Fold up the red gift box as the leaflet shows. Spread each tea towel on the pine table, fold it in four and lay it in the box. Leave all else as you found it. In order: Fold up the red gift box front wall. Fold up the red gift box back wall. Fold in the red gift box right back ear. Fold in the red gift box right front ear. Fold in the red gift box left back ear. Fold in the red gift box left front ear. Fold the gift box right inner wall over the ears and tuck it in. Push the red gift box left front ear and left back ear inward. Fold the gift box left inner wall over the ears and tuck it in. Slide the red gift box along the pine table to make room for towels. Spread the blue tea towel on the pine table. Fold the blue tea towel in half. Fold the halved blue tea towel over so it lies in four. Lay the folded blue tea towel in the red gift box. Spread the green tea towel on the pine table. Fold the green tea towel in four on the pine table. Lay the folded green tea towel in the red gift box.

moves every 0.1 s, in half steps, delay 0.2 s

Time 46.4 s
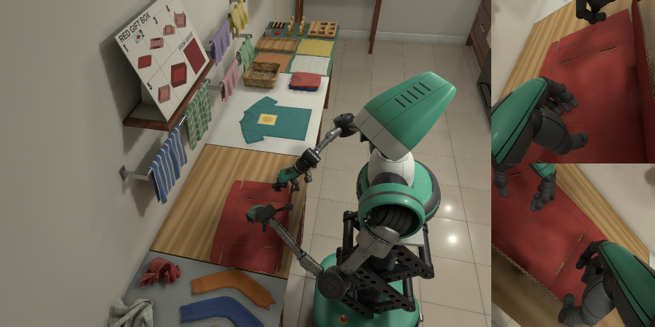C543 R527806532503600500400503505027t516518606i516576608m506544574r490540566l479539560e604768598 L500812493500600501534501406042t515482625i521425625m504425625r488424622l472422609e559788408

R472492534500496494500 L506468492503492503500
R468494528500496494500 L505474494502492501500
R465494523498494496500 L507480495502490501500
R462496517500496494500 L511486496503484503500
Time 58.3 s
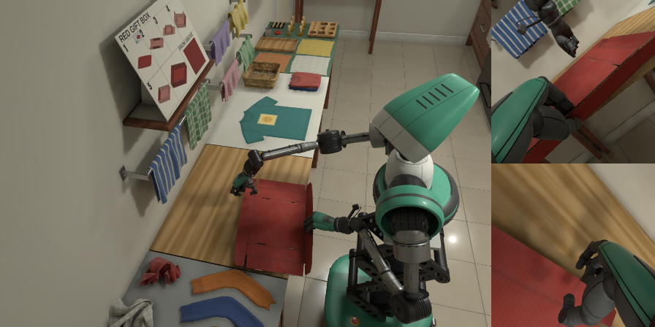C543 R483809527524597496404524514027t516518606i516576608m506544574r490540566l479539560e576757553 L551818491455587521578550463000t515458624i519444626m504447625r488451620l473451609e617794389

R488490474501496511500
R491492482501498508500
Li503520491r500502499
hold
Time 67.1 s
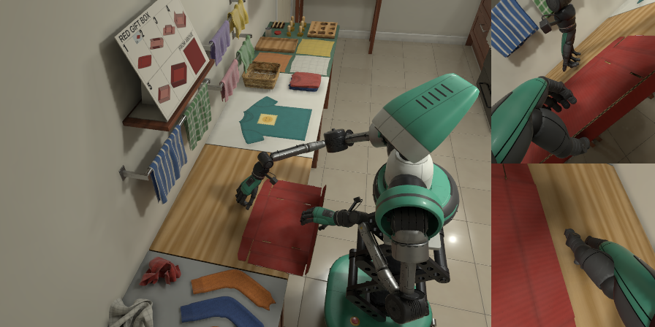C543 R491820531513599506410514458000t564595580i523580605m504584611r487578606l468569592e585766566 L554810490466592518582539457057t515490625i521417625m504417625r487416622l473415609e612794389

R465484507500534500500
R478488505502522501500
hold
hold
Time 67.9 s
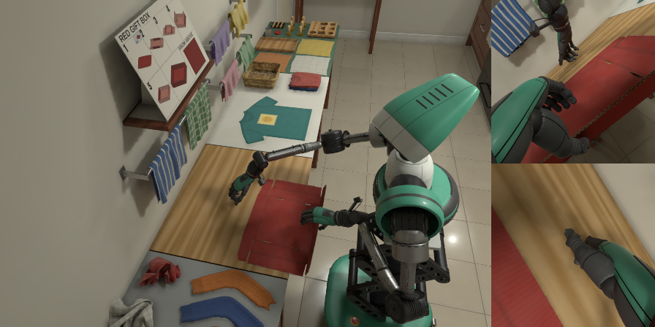C543 R483817532514599503402514483000t564595580i523580605m504584611r487578606l468569592e581763561 L554810490466592518582539457057t515490625i521417625m504417625r487416622l473415609e612794389

Rt530481488l503495503
Rt535471488l502495503
Rt532467487l501497503
Rt523463484l500500503
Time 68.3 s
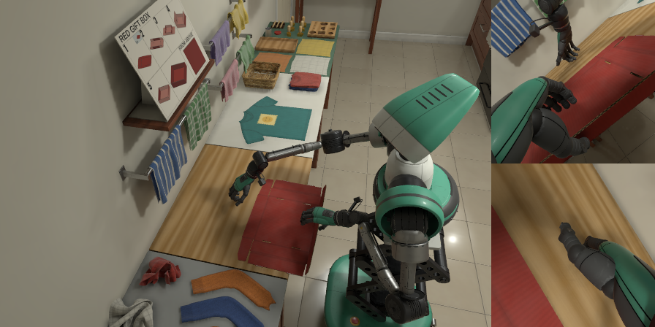C543 R483817532514599503402514483000t588583569i523580605m504584611r487578606l471562596e581763561 L554810490466592518582539457057t515490625i521417625m504417625r487416622l473415609e612794389

Rt516464484l500503503
Rt511464483l500503503
Rt506463482l500504503
Rt502467483l500504503
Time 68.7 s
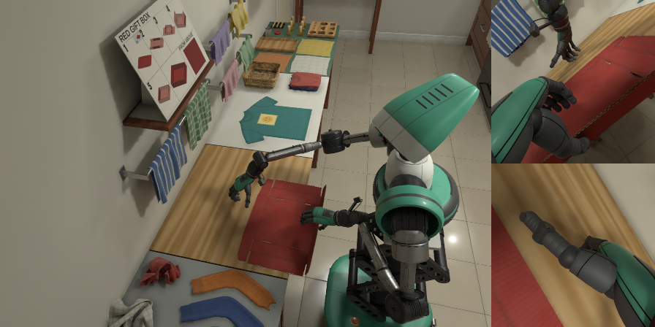C543 R483817532514599503403514483028t619539551i523580605m504584611r487578606l471562600e581763561 L554810490466592518582539457057t515490625i521417625m504417625r487416622l473415609e612794389

Rl500504503
Rl500504502 Lt500497500i500503500m500503500r500503500l500503500
Rl499504502 L500500500t500495500i500505500m500505500r500505500l500505500
Rl499504502 L497502500498500499500i500505500r500505500l500505500
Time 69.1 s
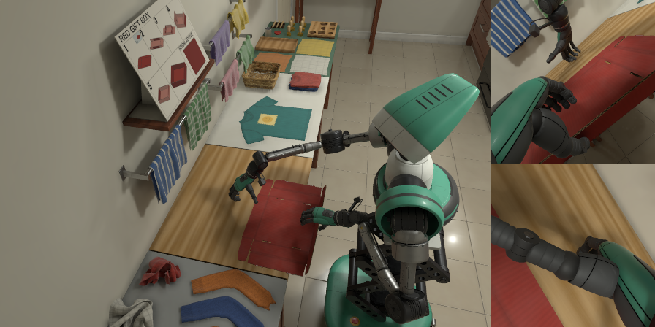C543 R483817532514599503403514483061t623506534i523580605m504584611r487578606l471567604e581763561 L554810490466592518582539457057t515490625i521417625m504417625r487416622l473415609e612794389

Rl499504502 L496504502498498499500t500496500i500505500m500505500r500505500l500505500
Rl500504502 L496504502500498497500t500496500i500505500m500505500r500505500l500505500
Rl500505501 L496506502498498496500t500496500i500505500m500505500r500505500l500505500
Rl500505501 L495506503498498496500t500496500i500505500m500505500r500505500l500505500
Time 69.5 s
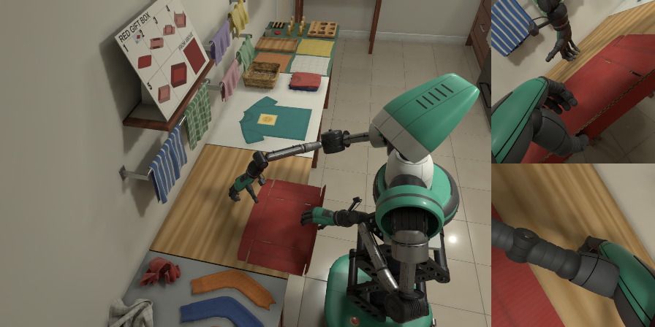C543 R483817532514599503403514483062t623505533i523580605m504584611r487578606l470573607e581763561 L553811490467593517582538457047t515485625i521423625m504423625r487422622l473421609e612794390

Rt499496498l499505501 L493508505498496496500t500495500i500505500m500505500r500505500l500505500
Rl499504501 L492508504t500495500i500504500m500505500r500505500l500505500
Rl499504501 L492506504498496499500t500499500i500504500m500505500r500505500l500505500
Rl500505500 L492506504498496496500t500501500i500505500m500505500r500505500l500505500
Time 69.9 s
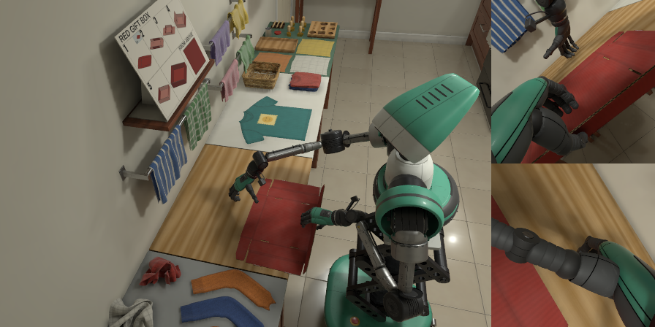C543 R483817532514599503403514483064t622503532i523580605m504584611r487578606l470579608e581763561 L552813491469594515584534459036t515481625i521430625m504430625r487429622l473428609e612796393

Rl500505500 L492508504m500505500r500505500l500505500
Rl499506500 L492508504498498499500i500505500m500505500r500505500l500505500
Rl499505500 L492508504498498499500i500505500m500505500r500505500l500505500
Rl499505499 L493506502i500505500m500505500r500505500l500505500
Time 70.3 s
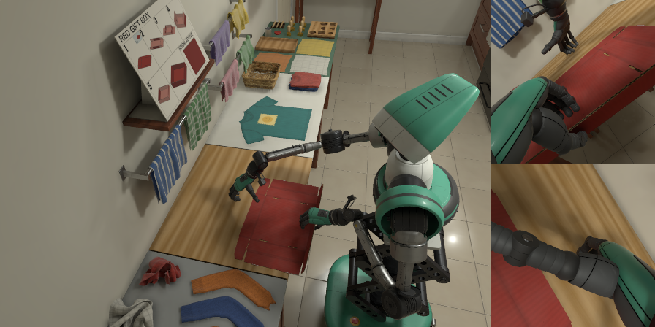C543 R483817532514599503403514483066t622501531i523580605m504584611r487578606l470585609e581763561 L550815491471595514586532460031t515481625i521435625m504436625r487435622l473434609e611797395

Rl499507498 L493504502i500505500m500505500r500506500l500505500
L496504502500498500500i500505500m500505500r500506500l500505500
Rl499505498 L497502500i500505500m499505500r500506500l500505500e492500501
Rl500504498 Li500505500m499505500r500506500l500505500e491500498
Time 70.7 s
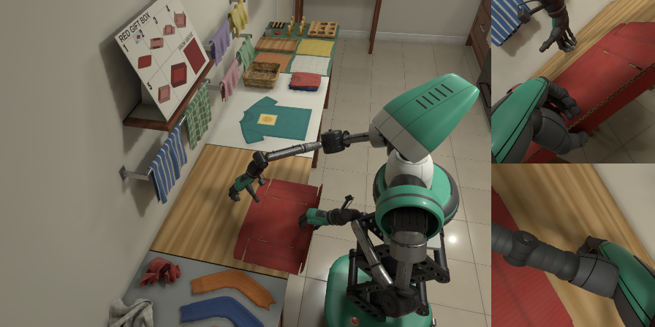C543 R483817532514599503403514483066t622501531i523580605m504584611r487578606l468593607e581763561 L549816492471595513586532461025t515481625i521441625m505442626r487441622l473440609e611798397

Li500505500m500505500r500505500l500505500
Rl500502500 Li500505500
Lt501488499i500503499m500502499
Lt501479496i500507497m500504498
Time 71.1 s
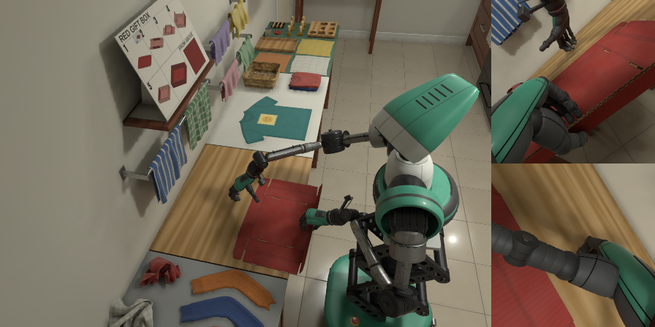C543 R483817532514599503403514483066t622501531i523580605m504584611r487578606l468598605e581763561 L548816492471595513587532461019t515481625i521447626m504448626r487448622l473446609e609798396

Lt502472493i499510495m500506497r500502500l500503500
Rl500502499 Lt502477493i499510496m501507497l500501500
Li499511496r500504500l500503500
Li499512496m501506498
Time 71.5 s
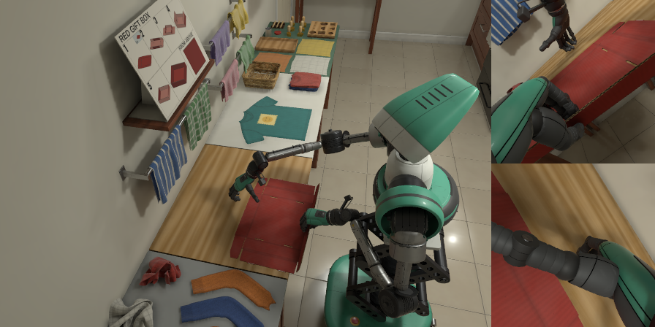C543 R483817532514599503402514483066t622501531i523580605m504584611r487578606l468596606e581763561 L548816492471595513587532461000t516465622i520451624m504452624r487450622l473449609e609798396

Lt501483494i499513495m500507498
R502500501500502500500 L502500501i500513494m500508497
R503502503 L503500500500500503500t502481493i502513494m500507497
R506504505500502500500 L503502500503500505500
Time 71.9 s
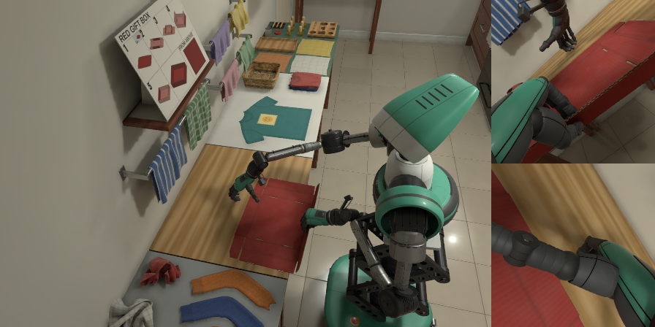C543 R483817532514599503402514483066t622501531i523580605m504584611r487578606l468597606e581763561 L548816492471595513587532461000t515465623i517452624m504453625r487453622l473451609e609798396

R509506505500502500500 L503504500504500508500
R509506505500504500500 L504506498504500508500
R508506506 L504506498504500508500
R507506504500502500500 L501506498505500510500
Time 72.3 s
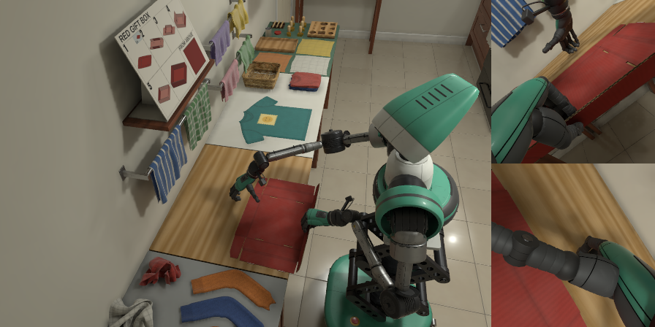C543 R485818533514599502402514485066t622501531i523580605m504584611r487578606l468597606e582764563 L549816492467593515585536462000t515466623i518453624m504454625r487453622l473451609e611797394

R507506501 L501506498505500510500
R507506501 L504508498504500508500
R506506502 L504508498504500508500
R506506502 L504510498504500508500
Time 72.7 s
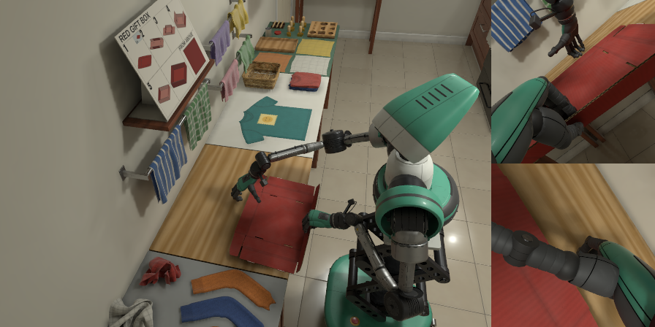C543 R486819534514599502402514486066t622501531i523580605m504584611r487578606l468597606e584765564 L549817492461590518582543463000t515466623i518453624m504454625r487453622l473451609e614796392

R506506500 L503508500504500508500
R504506498 L501508498503500505500
R503504500 L501506498502500504500
hold
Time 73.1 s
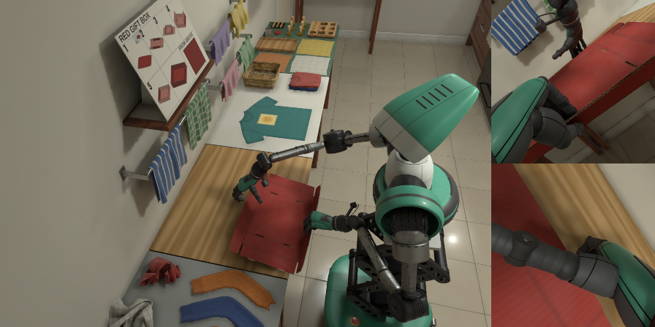C543 R487821534514599502402514486066t622501531i523580605m504584611r487578606l468597606e585766565 L550818492455587520580549464000t515466623i518453624m504454625r487453622l473451609e615795391

Lt501481493
hold
hold
R501498498
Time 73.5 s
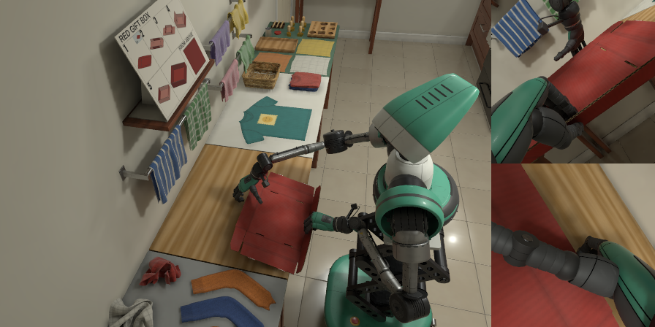C543 R488821534514599502402514486066t622501531i523580605m504584611r487578606l468597606e585766565 L550819491454587520579550464000t515466623i518453624m504454625r487453622l473451609e616794390

R505500497
R511500496
R511500496
R510500498
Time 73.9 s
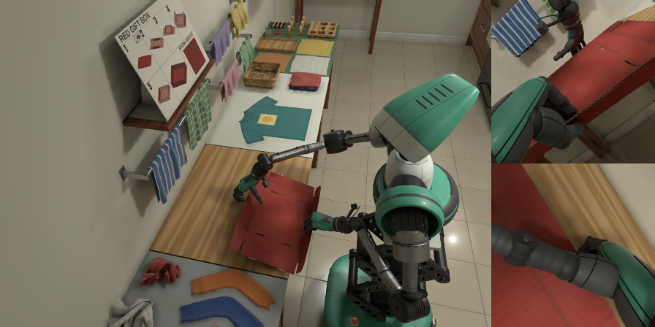C543 R488821533514599502402514486066t622501531i523580605m504584611r487578606l468597606e586767566 L550819491454587520579550464000t515466623i518453624m504454625r487453622l473451609e616794390

R510500498
R511500496
R511500496
R511500496 Lt500481493i501513494
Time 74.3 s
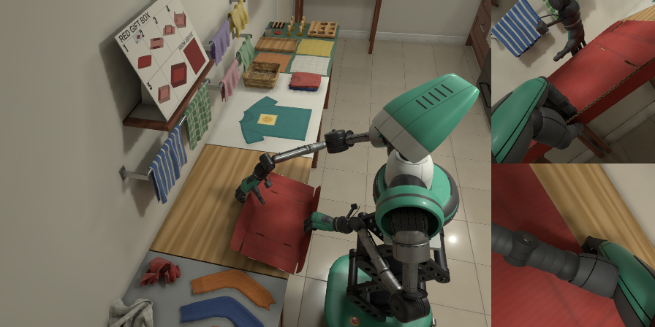C543 R491821533514599502402514486066t622501531i523580605m504584611r487578606l468597606e587768567 L550819491454587520579550464000t515466623i518453624m504454625r487453622l473451609e616794390

R510500498
R508500496
R510498495 Li499511495
R511498496
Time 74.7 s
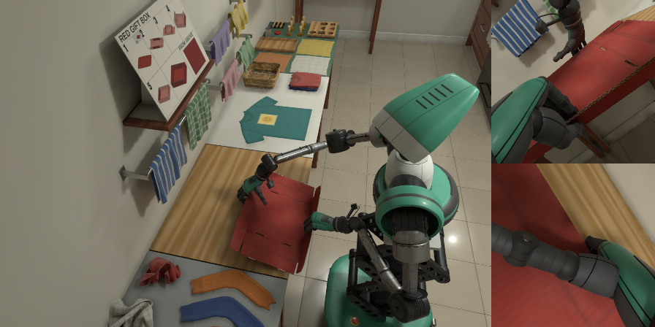C543 R493821532514599502402514486066t622501531i523580605m504584611r487578606l468597606e589769569 L550819491454587520579550465000t515466623i520453624m504454625r487453622l473451609e616794390

R511500496
R508502499 Li502514493
hold
hold
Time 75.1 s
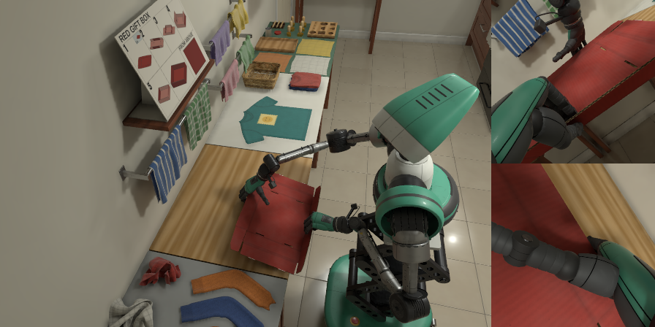C543 R495821532514599502402514486066t622501531i523580605m504584611r487578606l468597606e590770570 L550819491454587520579550464000t515466623i517453624m504454625r487453622l473451609e616794390

Li500511495
hold
L499500502500500497500
L497498503498500493500i499510495
L496496502496500492500
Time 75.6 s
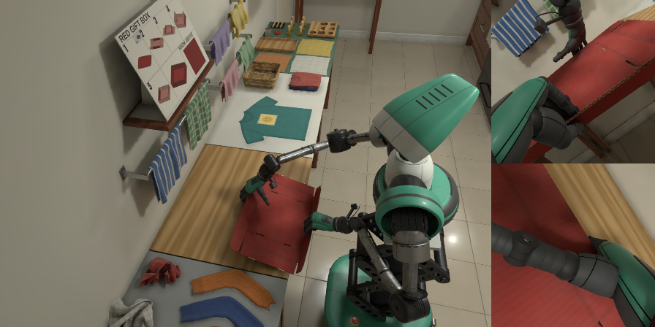C543 R495821532514599502402514486066t622501531i523580605m504584611r487578606l468597606e590770570 L550819491454587520579550465000t515466623i521453624m504454625r487453622l473451609e616794390

L496494502495500490500i498509496
L496494502496500489500i496507497
L496494502496500489500
L496496502496502492500i498510495m501507496
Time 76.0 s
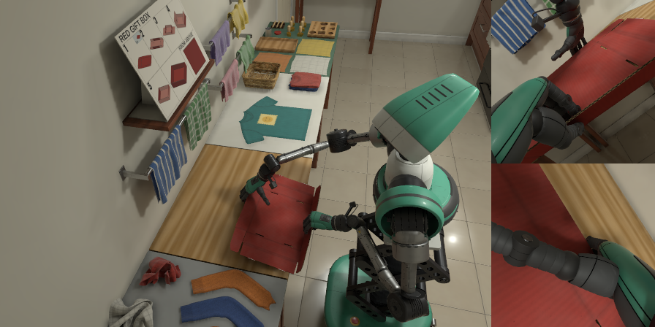C543 R495821532514599502402514486066t622501531i523580605m504584611r487578606l468597606e590770570 L549818491460590517582544463000t516466623i523453624m504454625r487453622l473451609e614796392

Li499512495
hold
hold
Lt500490497i502507497m501503498
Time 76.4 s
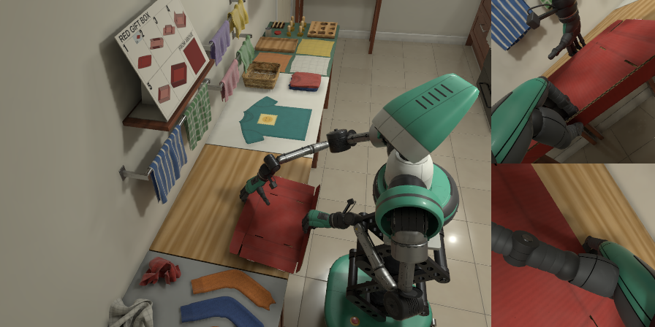C543 R495821532514599502402514486066t622501531i523580605m504584611r487578606l468597606e590770570 L549817492464592516584539462000t515466623i519453625m503454625r487453622l473451609e612796393

Lt501500500i502500500m501500500
Lt501501500i501498500m500499500r500499500l500499500
Lt500500499i500496501m500498500r500498500l500498500
Lt500500499i500495501m499497500r500497500l500497500
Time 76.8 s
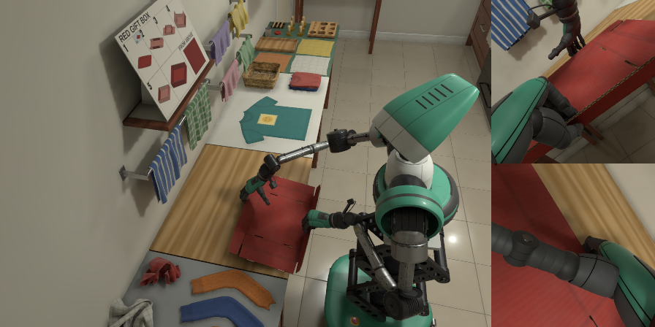C543 R495821532514599502402514486066t622501531i523580605m504584611r487578606l468597606e590770570 L549817492464592516584539462000t515468624i519454624m503454625r487453622l473451609e612796393

Lt500501499i500492502m499496500r500496500l500496500
Lt500507500i500482500m499487500r500489500l500489500
Lt500514500i501473498m500480500r500480500l499482500
Lt500517501i501476499m501477501r500476501l498480500
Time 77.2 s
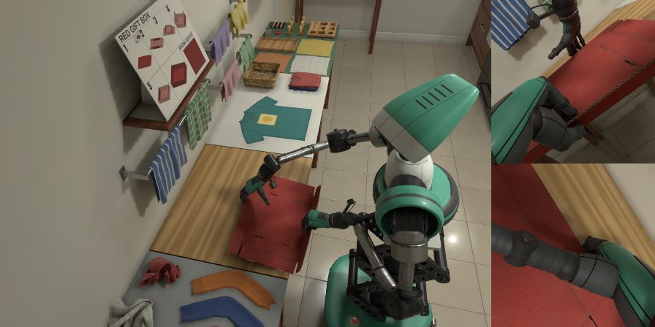C543 R495821532514599502402514486066t622501531i523580605m504584611r487578606l468597606e590770570 L549817492464592516584539462005t515470623i519451625m502450625r487450622l473447609e612796393

Lt500518501i501480500m501478501r500478500l500480500
Li501488501m501484500l500486500
Lt500506500r500491499l502491500
Lt501500500l501494500
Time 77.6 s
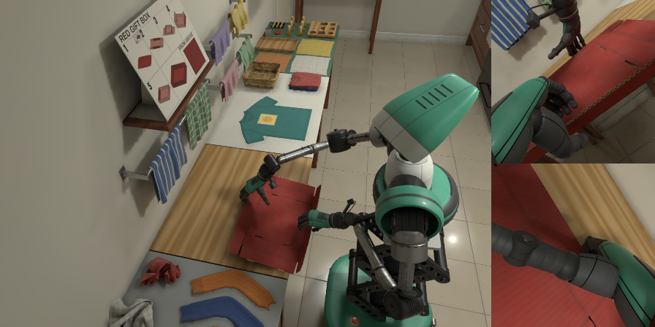C543 R495821532514599502402514486066t622501531i523580605m504584611r487578606l468597606e590770570 L549817492464592516584539462052t515489624i520422625m503423626r487423622l472423610e612796393

Lt500497500
hold
Lt500498500
hold
hold
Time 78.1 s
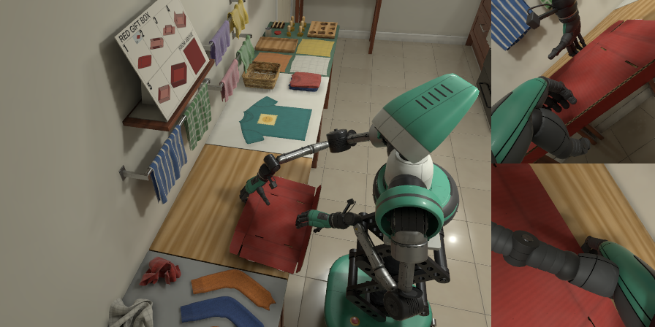C543 R495821532514599502402514486066t622501531i523580605m504584611r487578606l468597606e590770570 L549817492464592516584539462057t515490624i521418625m503417625r487417622l473415610e612796393

L501494498498498496500
L503486500495498490500
L502476501491500482500
R500498500 L500466500489502475500
L494456500486506470500
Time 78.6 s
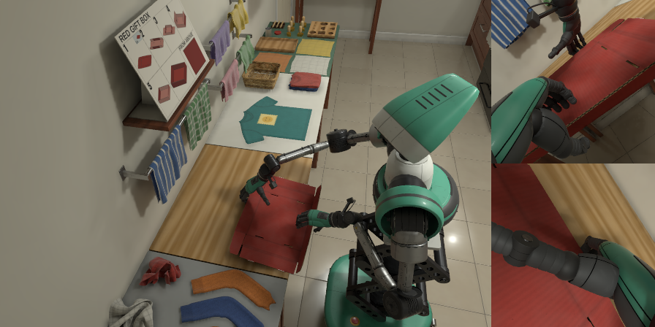C543 R495821532514599502402514486066t622501531i523580605m504584611r487578606l468597606e590770570 L549816491469594514586534462057t515490624i521418625m503417625r487417622l473415610e611798396

L484444500485512469500
L479448500487520476500
L474468499490530484500
L470486495492534491500
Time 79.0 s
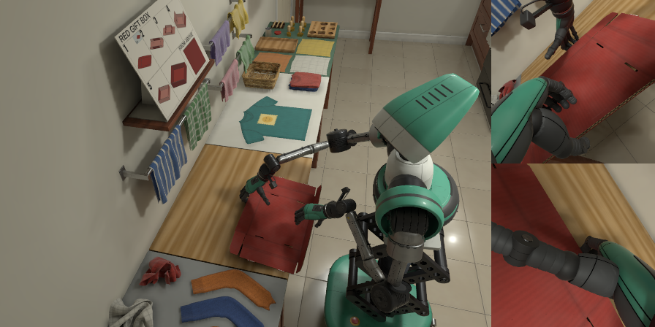C543 R495821532514599502402514486066t622501531i523580605m504584611r487578606l468597606e590769570 L548806491489599506588512454057t515490624i521418625m503417625r487417622l473415610e600801407

L464492493495536493500
L460494492498538496500
L455496491498538496500
L455498491497538497500
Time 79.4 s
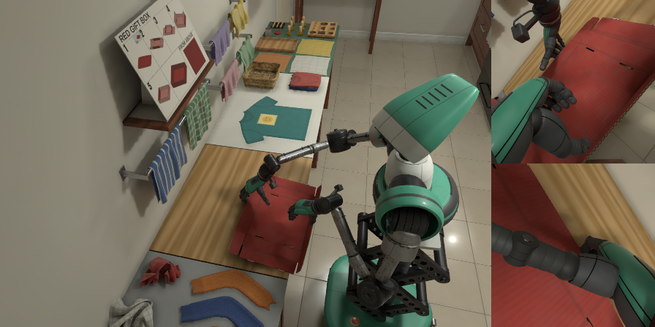C543 R495821532514599502402514486066t622501531i523580605m504584611r487578606l468597606e590769570 L542803490497600502574504433057t515490624i521418625m503417625r487417622l473415610e591798405

L454498493497538497500
L451504496500536497500
L449514496500536497500
L450524497500536500500
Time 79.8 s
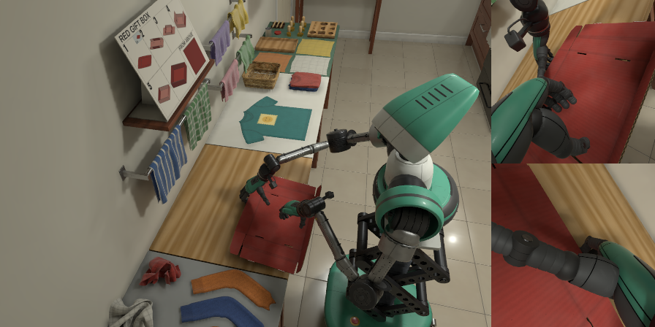C543 R495821532514599502402514486066t622501531i523580605m504584611r487578606l468597606e590769570 L532803488499600500552500415057t515490624i521418625m503417625r487417622l473415610e582793403

L453530500502532501500
L460532501502526501500
L470528501500520500500
L482518500500514500500
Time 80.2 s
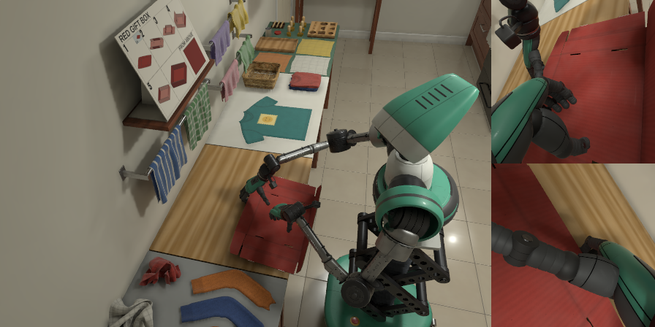C543 R495821532514599502402514486066t622501531i523580605m504584611r487578606l468597606e590770570 L522808488500600500530500405057t515490624i521418625m503417625r487417622l473415610e576790404

L493508499
hold
L500498500
hold
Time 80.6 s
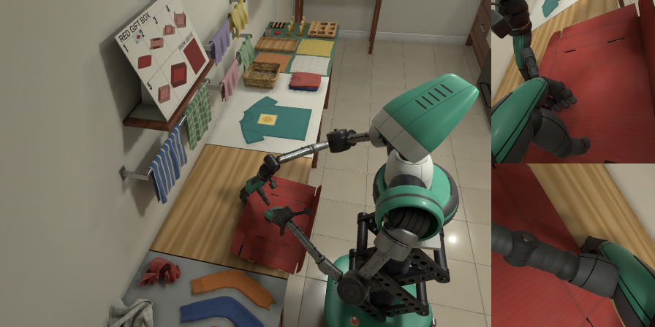C543 R495821532514599502402514486066t622501531i523580605m504584611r487578606l468597606e590769570 L518812488500600500522500402057t515490624i521418625m503417625r487417622l473415610e574790405

L500500500
L500504500
L500510500
L500512500
L500510500
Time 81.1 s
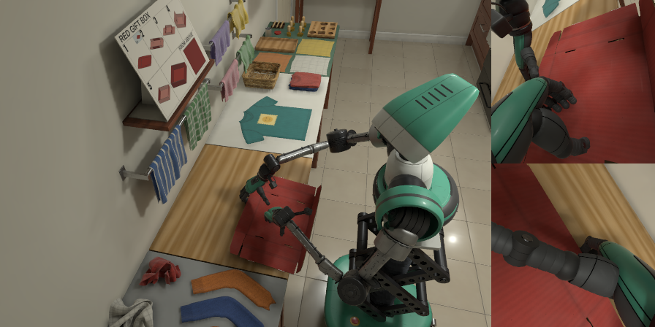C543 R495821532514599502402514486066t622501531i523580605m504584611r487578606l468597606e590769570 L518812488500600500522500402057t515490624i521418625m503417625r487417622l473415610e575790405

L500510500
L500512500
L500512500
L499512502
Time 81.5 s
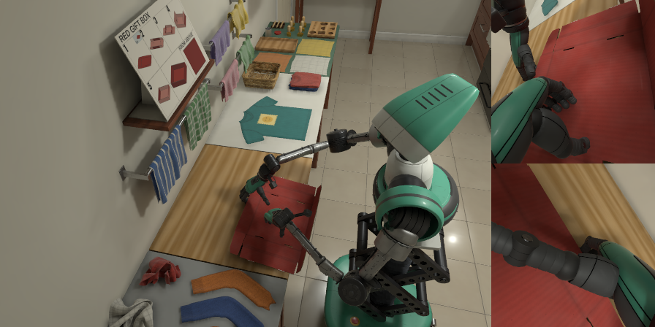C543 R495821532514599502402514486066t622501531i523580605m504584611r487578606l468597606e590769570 L518815488500600500522500402057t515490624i521418625m503417625r487417622l473415610e575790405

L499510502
L500510500
L500512500
L498514499m501499501
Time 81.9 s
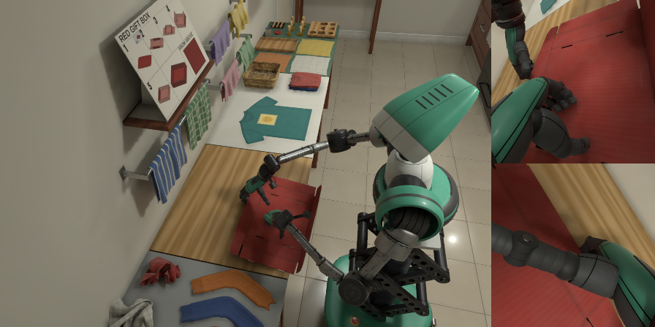C543 R495821532514599502402514486066t622501531i523580605m504584611r487578606l468597606e590769570 L518817488500600500522500402057t515490624i521418625m504417625r487417622l473415610e576791405

L500514497
L500512497
hold
hold
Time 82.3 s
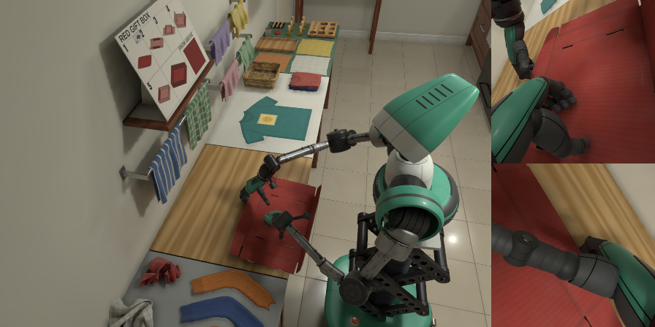C543 R495821532514599502402515486067t622501531i523581605m504584611r487578606l468597606e590770570 L518818488499600501522501402057t515490624i521418625m504418624r487417622l473415610e576791405

Lm500498502
L501512498
L503518497m500497502
L503520497
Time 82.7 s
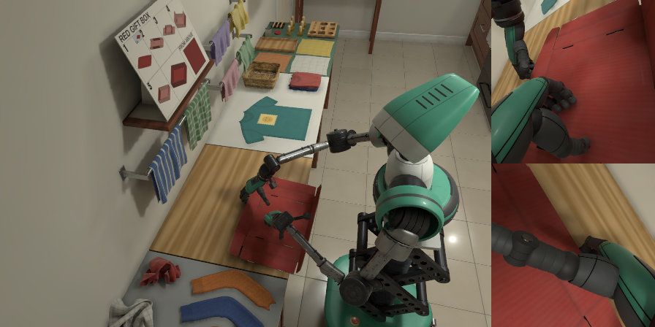C543 R495821532515599502402515486067t622501531i523581606m504584611r487578606l468597606e590769570 L517818488499600502522502402057t515490624i521418625m504419624r487417622l473415610e576791405

L501520496m499496502
Ri500499499 L501520496m499496503
L501522496m499495503
L501524496
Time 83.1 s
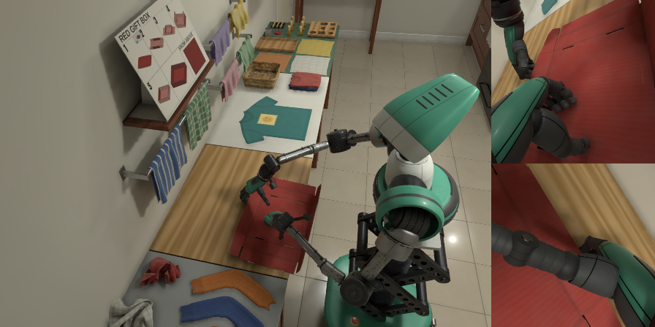C543 R496822532515599502402515486067t622501531i523582606m504584611r487578606l468597606e590770570 L517819489498600502522502402056t515490624i521418625m504419624r487417622l473415610e577791405

hold
Lm500494502
L503524497
Lm500493503
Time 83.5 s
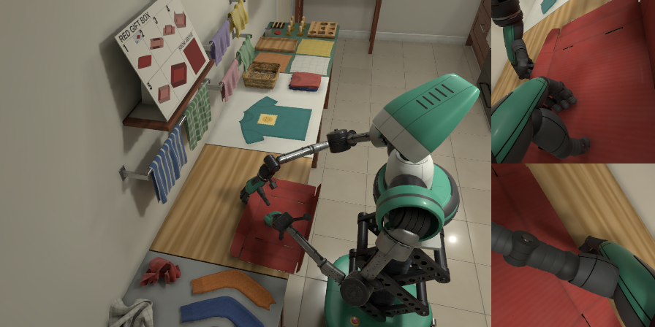C543 R496822532515599502402515486067t622501531i523582606m504584611r487578606l468597606e590769570 L517819488499600502522502402056t515489624i521418625m504419625r487417622l473415610e577791405

hold
hold
hold
L503524497m499492503
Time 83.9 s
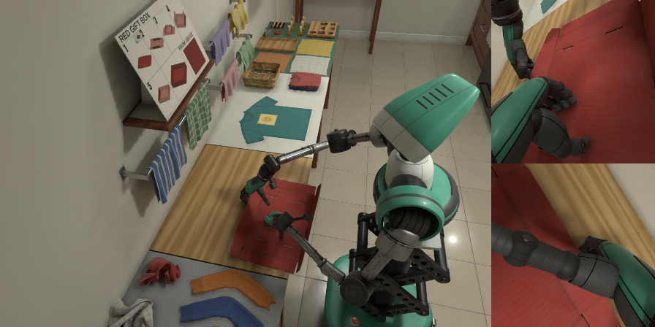C543 R496822532515599502402515486067t622501531i523582607m504584611r487578606l468597606e590770570 L517819488498600502522502402056t515489624i521418625m504419625r487417622l473415610e577791405

L503526497
L503528497t500499501m499491502
L503528497
L503530497
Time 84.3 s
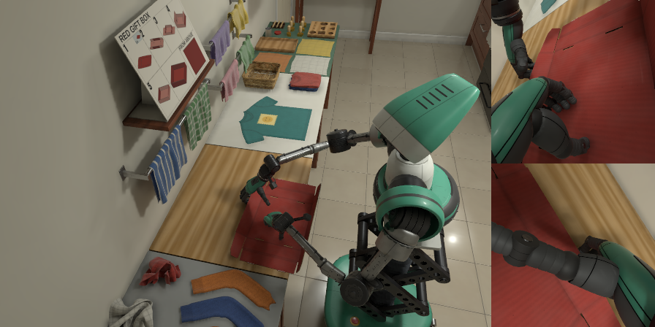C543 R496821532515599502402515486067t622501531i523582607m504584611r487578606l468597606e590769570 L517820488498600502522502402056t515489624i521418625m504419626r487417622l473415610e577791405

Lm500490502
hold
hold
Lt501500500m499490501
hold
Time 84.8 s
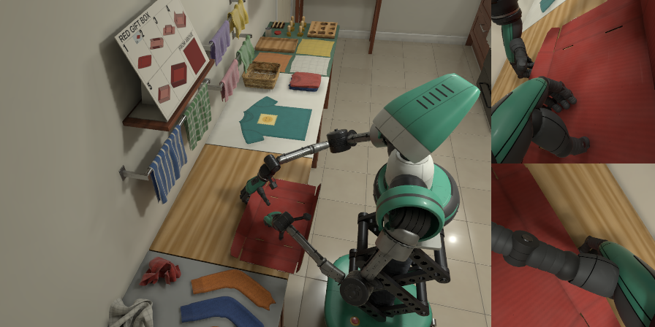C543 R496821532515599502402515486067t622501531i523582607m504584611r487578606l468597606e590770570 L517820488499600500522501402056t515489624i521418625m504417625r487417622l473415610e576791405

Lm499489501
Lt501501500
Li500500501
R500494500497498503500
R504490501499496504500 Li500499501
R506488502499494504500
R507488501499492504500 Lm500494502
R507488501498492506500e513494522 Li500498500m500495502
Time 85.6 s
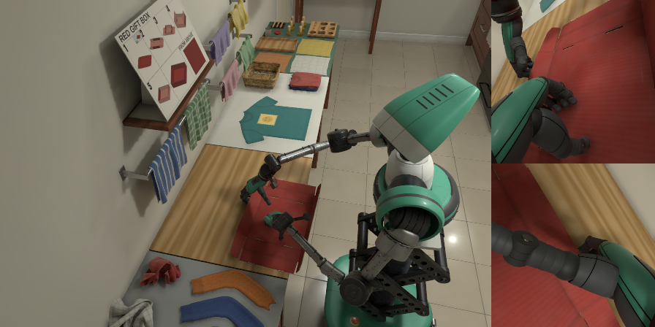C543 R496821532513599503402514484068t622501531i523583607m504584611r487578606l468597606e591770571 L517820489499600501522501402058t515489624i521418626m504414625r487417622l473415610e576791405

R508488499498492506500e514496520 Lt501501501m500496502
R510488498498492506500 L501530496m500497502
R510488498498490506500 Lm499497501
R510490498498490506500 Lt500499501
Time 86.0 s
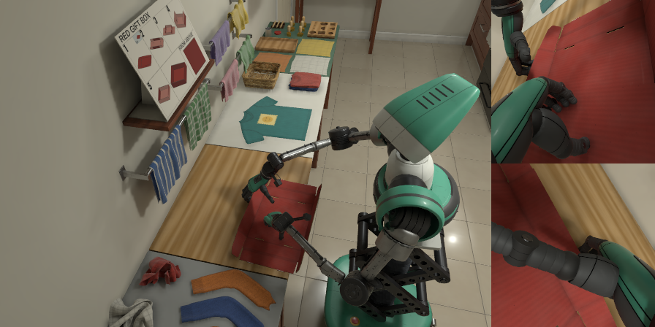C543 R498819532510599503403510479068t622501531i523584607m504584611r487578606l468597606e594769575 L517820489499600501522501402059t515490624i521417626m504414626r487417622l473415610e576791405

R511492496498492506500 Lt500492500i500504500m499501500
R511494493498492506500 Lt501484498i500508499m499504499
R511496493498490506500 Lt501476496i500512499m500507499
R512498495498490506500
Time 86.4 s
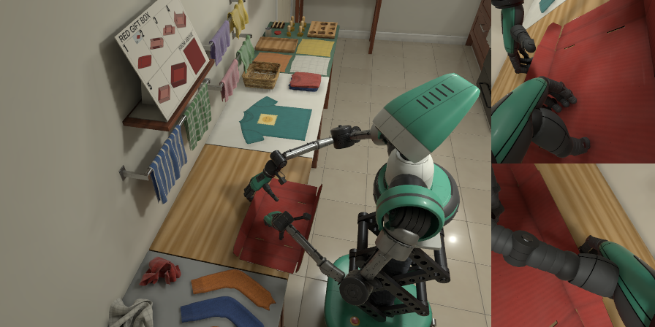C543 R501817532506600502404506473068t622501531i523584607m504584611r487578606l468597606e596770577 L518820489499600500522501402059t515490625i521417626m505414625r487417622l473415610e576791406

R515498494498490506500 Lt501482498i499509500m500505500
R516500493496492505500 Lt500496500i499506500m500501500
R519500493496492505500 Lt500509502i499501501m500499501
R521504491497490503500 L502530491t499512502i499499500m500497500
